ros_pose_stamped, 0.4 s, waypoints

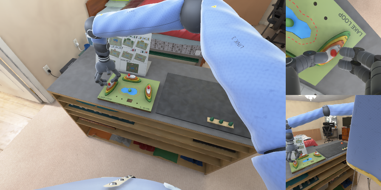R 686 351 82, -4 4 -100, -52 85 5, 21, tips 0 -22 159, 15 21 160, -15 21 160. Base. Camera 132 15 716, 61 12 -78, 20 -98 0
pose: {position: {x: 0.6865, y: 0.3511, z: 0.0821}, orientation: {x: 0.271, y: -0.962, z: -0.024, w: 0.013}}
gripper: {position: 0.0207}
thumb: {thumb_x: 0.0000, thumb_y: -0.0222, thumb_z: 0.1585}
index: {index_x: 0.0152, index_y: 0.0210, index_z: 0.1598}
middle: {middle_x: -0.0152, middle_y: 0.0208, middle_z: 0.1597}
base: {forward: 0.0000, left: 0.0000, turn_left: 0.000}

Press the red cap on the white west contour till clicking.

pose: {position: {x: 0.6763, y: 0.3695, z: 0.0828}, orientation: {x: 0.272, y: -0.962, z: -0.023, w: 0.014}}
thumb: {thumb_x: 0.0000, thumb_y: -0.0223, thumb_z: 0.1592}
index: {index_x: 0.0152, index_y: 0.0205, index_z: 0.1596}
middle: {middle_x: -0.0152, middle_y: 0.0204, middle_z: 0.1597}
